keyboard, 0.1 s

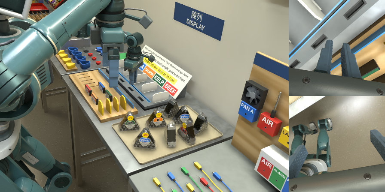R -67 312 652, 0 100 0, 25 0 -97, 110. L -14 633 1228, 0 100 1, -45 1 -89, 16. Base. Camera 725, 3 50 86, 100 -7 0

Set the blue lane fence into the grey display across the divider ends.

L> a15 f5 w7 e6
